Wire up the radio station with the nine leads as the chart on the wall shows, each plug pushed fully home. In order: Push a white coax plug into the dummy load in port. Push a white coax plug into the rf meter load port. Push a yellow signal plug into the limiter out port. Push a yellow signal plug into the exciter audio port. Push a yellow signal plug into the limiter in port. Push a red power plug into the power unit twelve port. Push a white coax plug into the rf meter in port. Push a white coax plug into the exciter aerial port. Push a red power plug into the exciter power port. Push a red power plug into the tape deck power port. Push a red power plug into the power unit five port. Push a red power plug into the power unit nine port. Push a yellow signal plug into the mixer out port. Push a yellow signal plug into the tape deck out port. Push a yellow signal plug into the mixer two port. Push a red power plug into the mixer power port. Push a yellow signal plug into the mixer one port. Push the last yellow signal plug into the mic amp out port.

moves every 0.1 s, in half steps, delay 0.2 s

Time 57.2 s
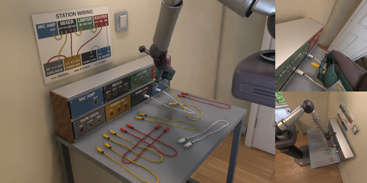C524 R524620536481597515563500578000t518538606i519553608m506545562r490543555l478542550e537495463

hold
hold
hold
hold
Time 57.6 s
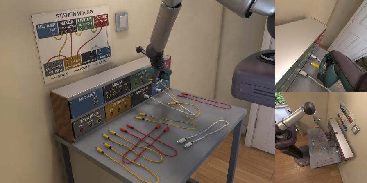C524 R523621537481597515563501578000t518538606i519553608m506546563r490543555l478542550e538496465

hold
R503498500
R504498501
hold
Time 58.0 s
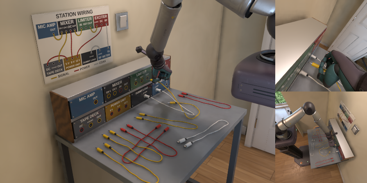C524 R522621537481597515563501578000t518538606i519553608m506546563r490543555l478542550e538496465

hold
hold
hold
hold
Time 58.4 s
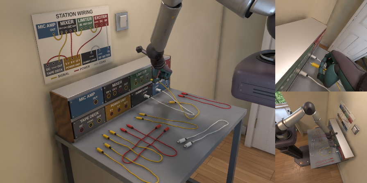C524 R523621537481597515563501578000t518538606i519553608m506546563r490543555l478542550e538496465

hold
hold
hold
hold
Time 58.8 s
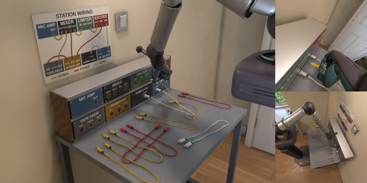C524 R523621537481597515563501578000t518538606i519553608m506546563r490543555l478542550e538496465

hold
hold
hold
hold
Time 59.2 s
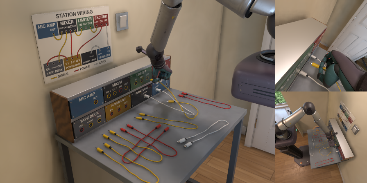C524 R523621537481597515563501578000t518538606i519553608m506546563r490543555l478542550e538496465

R496496502503508500500
R492494503503516500500
R490494505503516500500
R492496506
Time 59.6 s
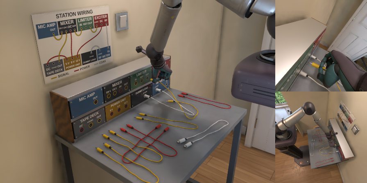C524 R522620538481597516565500576000t518538606i519553608m506546563r490543555l478542550e538496465

R494498508
R494498508
R491498508
R491498508
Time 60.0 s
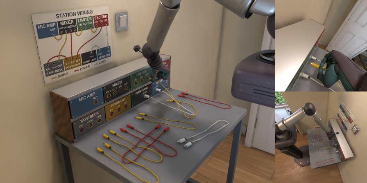C524 R520620539482597518569499573000t518538606i519553608m506546563r490543555l478542550e538497466

R495498506
Rt501513493i502488492
Rt502515491i503486490
Rt503517490i503484489
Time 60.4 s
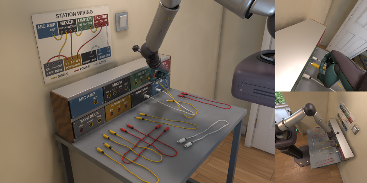C524 R520620540482597518569499573000t517538606i519553608m506546563r490543555l478542550e538498467

Rt504518488i504483487
Rt504520486i505481485
Rt504521486i505480485
hold
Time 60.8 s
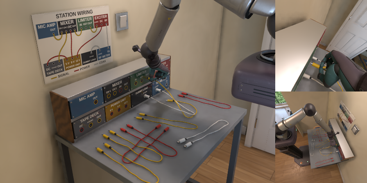C524 R519620540482597518569499573000t517538606i519553608m506546563r490543555l478542550e538498467

R497496503t504522485i505480484
R493496505i505479483
R488494508t504523484
R484494510
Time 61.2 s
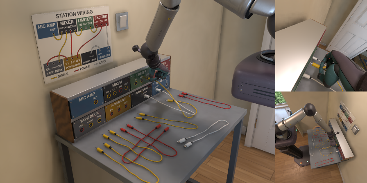C524 R519620540482597518569499573000t517538606i519553608m506546563r490543555l478542550e538498467

R480492512e497506500
R480492512e497506500
R477492512
R476492513
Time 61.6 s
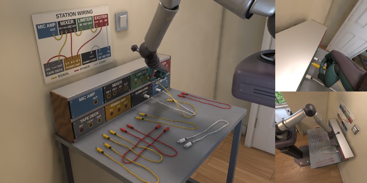C524 R518620541483597517569499572000t516539606i519553608m506546563r490543555l478542550e538499467

R478494513
hold
hold
hold
